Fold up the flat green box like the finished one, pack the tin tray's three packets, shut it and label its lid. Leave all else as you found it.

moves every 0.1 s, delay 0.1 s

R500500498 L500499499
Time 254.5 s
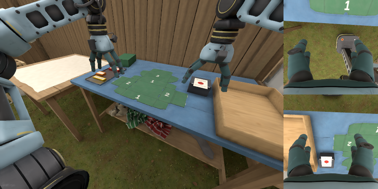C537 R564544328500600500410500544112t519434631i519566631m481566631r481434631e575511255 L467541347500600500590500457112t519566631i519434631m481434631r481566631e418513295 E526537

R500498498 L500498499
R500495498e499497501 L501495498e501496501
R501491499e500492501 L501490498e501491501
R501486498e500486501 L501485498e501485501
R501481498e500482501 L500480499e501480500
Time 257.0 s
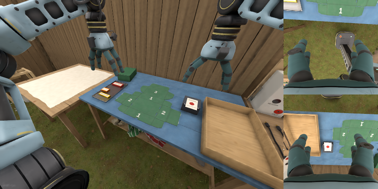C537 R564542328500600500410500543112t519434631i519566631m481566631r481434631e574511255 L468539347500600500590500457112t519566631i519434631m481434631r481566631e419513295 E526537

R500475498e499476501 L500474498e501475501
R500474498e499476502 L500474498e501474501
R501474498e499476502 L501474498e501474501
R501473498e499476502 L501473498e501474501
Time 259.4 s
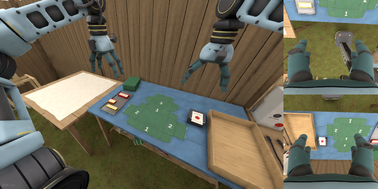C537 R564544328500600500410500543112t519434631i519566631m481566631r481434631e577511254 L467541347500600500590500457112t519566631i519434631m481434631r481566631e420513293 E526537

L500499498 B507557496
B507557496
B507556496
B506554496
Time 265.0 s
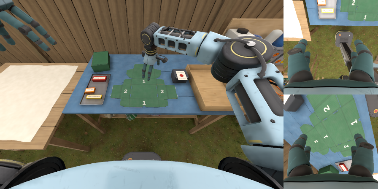C555 R520601367509598519458521412112t519434631i519566631m481566631r481434631e570539303 L418534321500600500600500501112t519566631i519434631m481434631r481566631e397507252 E500554

R494536503510469498500e514535498
R497518501507483499500e507520499
R499507499
hold
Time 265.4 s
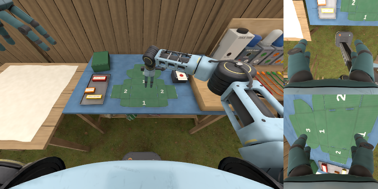C555 R517616369500594533499533406112t519434631i519566631m481566631r481434631e576553303 L418534321500600500600500501112t519566631i519434631m481434631r481566631e396507252 E500554

hold
R502499499500500500500
hold
L503502499500500499500
L510511501499501495500
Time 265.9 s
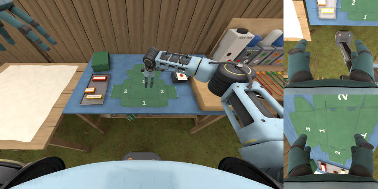C555 R517617369500594534501534406112t519434631i519566631m481566631r481434631e576554303 L418534321500600500600500501112t519566631i519434631m481434631r481566631e396507252 E500554

L522526504497503488500
L537544506495504478500
L553558505493502467500
L567564498489498457500
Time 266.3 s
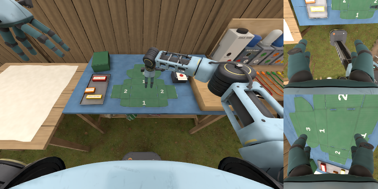C555 R517616369500594534501534406112t519434631i519566631m481566631r481434631e576554303 L427545323517598496598483498112t519566631i519434631m481434631r481566631e394511255 E500554

L577561490485491448500
L579550483479482443500
L573535482473472440500e476564488
L559521486466462441500e478563476
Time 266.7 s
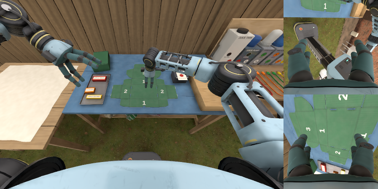C555 R517617369500594534501534406112t519434631i519566631m481566631r481434631e577554302 L454565320571569485570431517112t519566631i519434631m481434631r481566631e387527257 E500554

L538514495459454446500e480558464
L516514503453450453500
L496522508449449461500
Re498501501 L482533507447451469500e495522446
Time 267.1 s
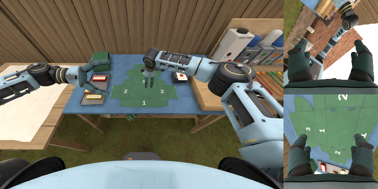C555 R517617369500594534501534406112t519434631i519566631m481566631r481434631e577554302 L468569320598511515497431572112t519566631i519434631m481434631r481566631e380547246 E500554

R501500499 L474542502448455476500e498511448
L472547495452462483500e501500455
L475545490459469489500e502494463
L480537488468477493500
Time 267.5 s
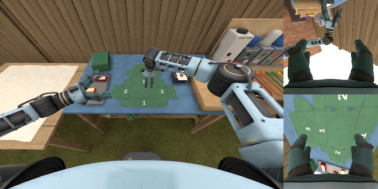C555 R517617369500594534501534406112t519434631i519566631m481566631r481434631e576554303 L458584322580507559441490580112t519566631i519434631m481434631r481566631e380553228 E500554

L487525489479485496500
L494514493489493498500
hold
hold
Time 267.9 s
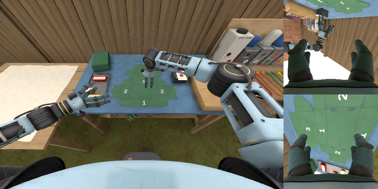C555 R517617369500594534501534406112t519434631i519566631m481566631r481434631e576554303 L453592319569519569428512568112t519566631i519434631m481434631r481566631e381551220 E500554

hold
L501499499500500501500
hold
L500500500499499501500
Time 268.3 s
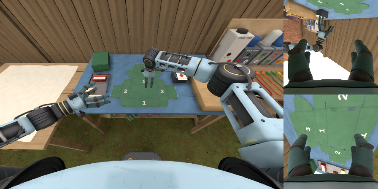C555 R517617369500594534501534406112t519434631i519566631m481566631r481434631e576554303 L453593319569519569428513568112t519566631i519434631m481434631r481566631e381551220 E500554

L497503506497497502500
L492510514492493504500
L486517523486488507500
L482525529480484509500
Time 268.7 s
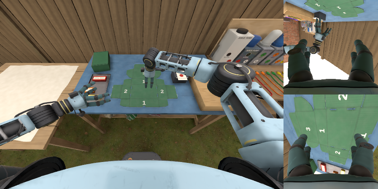C555 R517617369500594534501534406112t519434631i519566631m481566631r481434631e576554303 L451595322565526571424514564112t519566631i519434631m481434631r481566631e380550221 E500554

L482530529475482510500e497496536
L486534524469481510500e499504539
L493536513463482509500
L501535498459484507500e503514541
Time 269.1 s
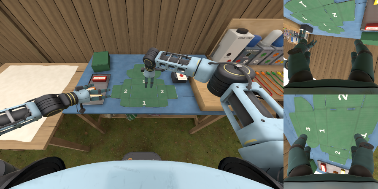C555 R517617369500594534501534406112t519434631i519566631m481566631r481434631e576554303 L445607332545554571411522540112t519566631i519434631m481434631r481566631e379549232 E500554

L509532482456488504500
L516524469455492501500e507515534
L520514460457497498500e508520527
L521506457461500496500e509537517
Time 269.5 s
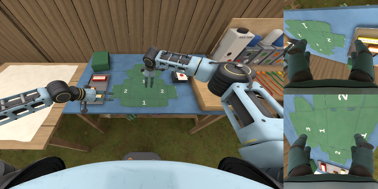C555 R517616369500594534501534406112t519434631i519566631m481566631r481434631e576554302 L447617325535585539406533512112t519566631i519434631m481434631r481566631e380553245 E500554

L518499459467502494500e509539509
L513496467475502494500e507531504
L507495478485502496500e505517503
L504497488492502498500
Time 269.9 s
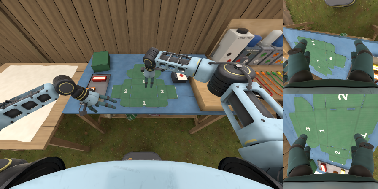C555 R517617369500594534501534406112t519434631i519566631m481566631r481434631e576554303 L453618312541591505409541500112t519566631i519434631m481434631r481566631e383564249 E500554

L502499495
hold
hold
hold
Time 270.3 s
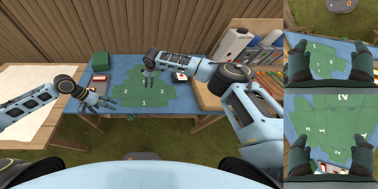C555 R517617369500594534501534406112t519434631i519566631m481566631r481434631e576554303 L454618310543590500410543499112t519566631i519434631m481434631r481566631e383566250 E500554

hold
L501499498
L502499498
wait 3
R503518500 L501512495501500495500t500494500i500506500m500506500r500494500
R506538500 L501526491500500489500t500488500i500512500m500512500r500488500
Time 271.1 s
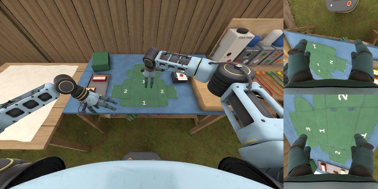C555 R517617369500594534501534406112t519434631i519566631m481566631r481434631e576554303 L454618310543591500409543499112t519566631i519434631m481434631r481566631e383566250 E500554

R508552500 L500536489500500486500t500488500i500512500m500512500r500488500
R508555500 L500538488500500484500t500489500i500511500m500511500r500489500
R508556501 L500538488501500484500t500489500i500511500m500511500r500489500
R508554501501501500500 L500536489501500485500t500489500i500511500m500511500r500489500
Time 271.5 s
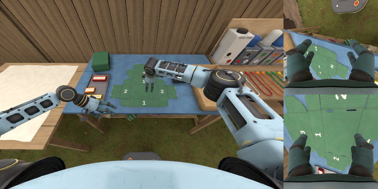C555 R519632370500594534501534406112t519434631i519566631m481566631r481434631e575562302 L454628307556583500417556500091t519553631i519446631m481446631r481554631e382565245 E500554

R506541500 L500525492501499490500t500489500i500511500m500511500r500489500
R503526499 Lt500489500i500511500m500511500r500489500
R501515498e493505499 Lt500489500i500511500m500511500r500489500
R501511499 L501500499t500490500i500511500m500511500r500489500
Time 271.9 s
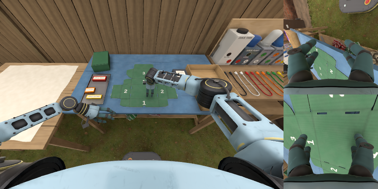C555 R521648370500594534500534406112t519434631i519566631m481566631r481434631e572570300 L455638304567574501426567500065t519540631i519458631m481458631r481542631e382567243 E500554

R501507499 Lt500495500i500505500m500505500r500495500
Lt500497500i500505500m500505500r500495500
Lt500496499i500505499m500505499r500495499
Lt500492498i500512498m500512498r500488498
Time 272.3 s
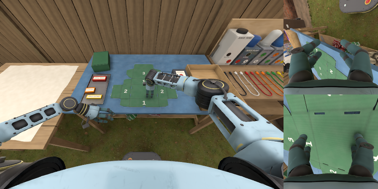C554 R521650371500594534500534406112t519434631i519566631m481566631r481434631e570570301 L454638304567574501426567500048t519531631i519467632m481467632r481533632e382567243 E500554

R501503499 Lt500500499i500502500m500502500r500498500
L501499499t500502500i500499500m500499500
R501504499 Lt500504501
R501506498501500500500i500501500m500501500
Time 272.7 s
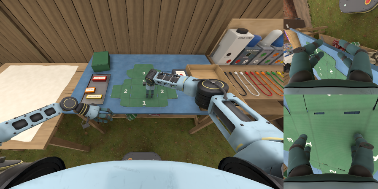C555 R521650371500594533500533406112t519434631i519565631m481565631r481434631e570570300 L455638304567575501425567500039t519528630i519473631m481473631r481528631e382567243 E500554

R500508492497500500500
R499510485493500500500i500502499m500502499
R498512479490500500500
R498513476489500500500m500510497
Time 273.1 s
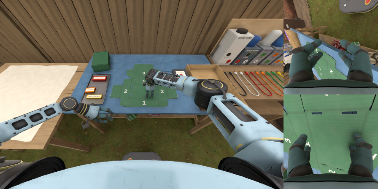C555 R521651369500596529500529404112t519434631i519564632m481559634r481434631e569570300 L455638304567575501425567500043t519530631i519470631m481470631r481529631e382567243 E500554

R498513475488500500500i500501500m500514496
R499512475488500500500m500514495
R499512474489500500500i500498501m500514495
R499511473489500500500m500514494
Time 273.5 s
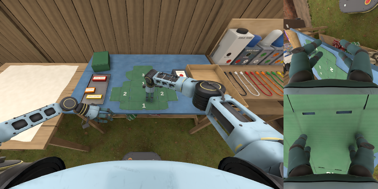C555 R520653361499599513500513401112t519434631i519568630m481560634r481434631e568572300 L455638304567575501425567500043t519530631i519470631m481470631r481529631e382567243 E500554

R498510468491500499500m500513494
R497508464494500499500i500496501m500511495
R497505459i500497501e522500498
R497505454i500498501m500499501e527499497
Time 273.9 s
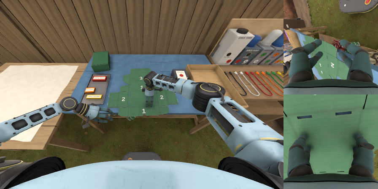C555 R519656351500600501500501400112t519433631i519566631m481572628r481433631e570574299 L455638304567574501426567500043t519530631i519470631m481470631r481529631e382567243 E500554

R497505452500499501500m500494503r500502501e526499496
R497505453t500502501m500492504
R498505466r500503502
R500505481i500501500r500504501
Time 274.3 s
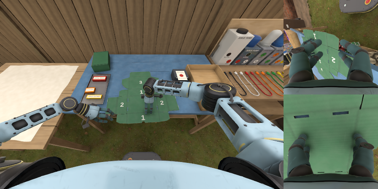C555 R518656336500600500500500400112t519433631i519564631m481570630r481432630e578573298 L455638304567574501426567500043t519530631i519470631m481470631r481529631e382567243 E500554

Rt500503501m500496501
Rr500505501
R501505496t500504501i500502499m500496501r500505502
R501503498i500503499
R500497505500497500500m500496501
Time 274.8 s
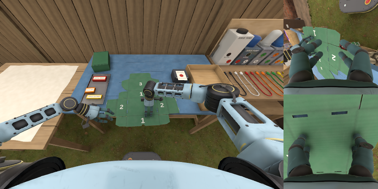C555 R517656332500600500500500400112t519432630i519564632m481567630r481433630e580573298 L455638304567574501426567500043t519530631i519470631m481470631r481529631e382567243 E500554

R498491512500495500500t500504502i500504499r500505502
R498493512501495500500i500503499m500497501
R499499508t500499500i500501500m500501500r500501500
R500506502i500499500r500498499
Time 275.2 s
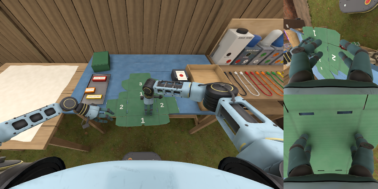C555 R517654335500600500505500400112t519436632i519567631m481564631r481437632e578572298 L454638304567575501425567500043t519530631i519470631m481470631r481529631e382567243 E500554

R501508499t500498499r500497499
R501506499m500501500
R501504499
Rt500499500m500501500r500498500
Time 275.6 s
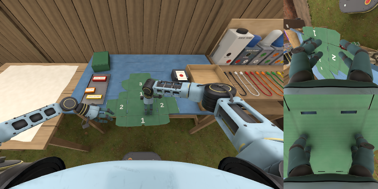C555 R516656336500600501506501400112t519435631i519567631m481565631r481435631e578573299 L454638304567575501425567500043t519530631i519470631m481470631r481529631e382567243 E500554

Ri500499501
Rr500498499
R501504497
R503504490500504500500i500498501
R506504482500507500500r500497499
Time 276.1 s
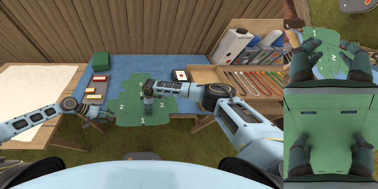C554 R516656336500600500506500400112t519434631i519567631m481566631r481435631e577573299 L454638304567575501425567500043t519530631i519470631m481470631r481529631e382567243 E500554

R506504482500507500500
Rm500502499
Rt500501500m500503499
Rr500501500
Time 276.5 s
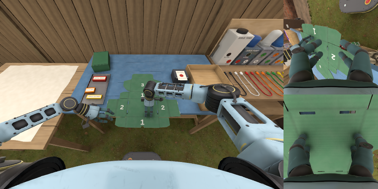C555 R518656332500600500499500400112t519433631i519565632m481564632r481432631e581573298 L455638304567575501425567500043t519530631i519470631m481470631r481529631e382567243 E500554

Rr500501500
Rt500502500i500501499 L502503499
R502505497m500504498 L506522500500501500500
Rt500502501r500502501 L509542501
Rt500502501 L515550501
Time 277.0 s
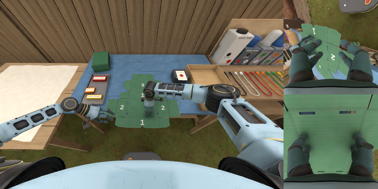C555 R518656331500600500499500400112t518433630i519566631m481565631r481433630e581573298 L455641304567574501426567500043t519530631i519470631m481470631r481529631e383569243 E500554

L520544500
Rt500503501r500502501 L526528499
L530512499
Rr500503501 L526497499
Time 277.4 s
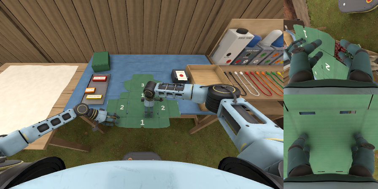C555 R518656331500600500499500400112t518433630i519566631m481566631r481433631e581573298 L461656305567574500426567500043t519530631i519470631m481470631r481529631e389582246 E500554

L520486499
Rt500503502m500502500 L513477499500500502500
Ri500500501 L510473499500500503500
L512472499500500506500
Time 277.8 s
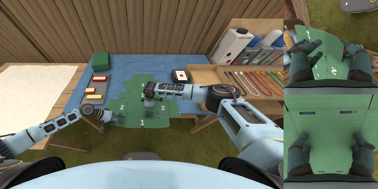C555 R518656331500600500499500400112t518434631i519566631m481567631r481433631e581573298 L469653305566575500425566500044t519530631i519470631m481470631r481530631e390583248 E500554

L516475499500500510500
L521480499500500516500r500500499
Rr500503502 L524485499500500520500
Rm500501500 L527490499500500522500
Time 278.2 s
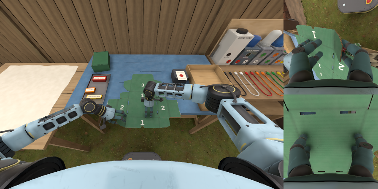C555 R518656331500600500499500400112t518434631i519566631m481567631r481434631e581573298 L473645305558582500418558500044t519530631i519470631m481470631r481531631e390582251 E500554

L528494500501500522500
L530499500501500521500r500498500
Rm500500499 L531503500501500519500
Rt500502500 L531507499501500516500t500499500
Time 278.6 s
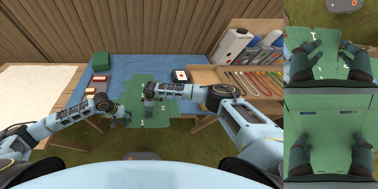C555 R518656332500600500499500400112t518434632i519567631m481567631r481434632e581573298 L482643305534594500406534500044t519531631i519470631m481470631r481531631e400589262 E500554

L530511499500500512500
Rt501502500i500499500r500503500 L525514499500500508500
Rm500499500 L521516499
L517517499
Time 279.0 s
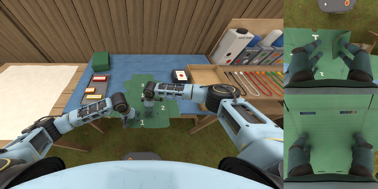C555 R518656331500600500499500400112t518434631i519567631m481567630r481434631e581573298 L491646305519598500402519500044t519530631i519470631m481470631r481530631e413595271 E500554

L515517499
Rt500502501m500499501 L510512499t500499500
L503504500
L493490505501500498500
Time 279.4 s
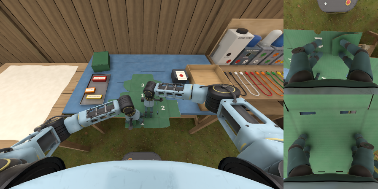C555 R518656331500600500499500400112t519434631i519566631m481567630r481434630e581573298 L496652305517599500401517500043t519530631i519470631m481470631r481530631e418598272 E500554

Rr500503502 L483478512501500496500r500501500
Rm500498501 L474472523503500493500r500501500
Ri500499500 L469471532505500491500
L464476540507501489500
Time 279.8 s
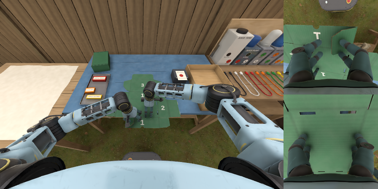C555 R517656331500600500499500400112t519434631i519566631m481567631r481434631e581573298 L492646309521598501402521501043t519529631i519470631m481470631r481530631e413595271 E500554

Ri500499500 L460481545508501487500t500501500
R501503497504500500500 L457488548507502485500
R501502496508500500500m500498501 L455493549506502484500
R501501496511500500500t500502501i500499501 L454496549506502484500
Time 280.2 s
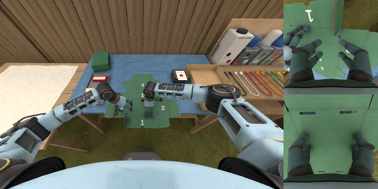C555 R518656331500600501499501400112t519434631i519566631m481567631r481434631e581573298 L479639324536593509407536504043t519530631i519470631m481470631r481530631e402588267 E500554

R501500495513500500500 L455498549506501484500
R501500495513500500500t500501501 L460502551506501485500
R501501495513500499500i500498501m500497501 L466508553506502485500
R502501496513500499500 L475514551506502486500
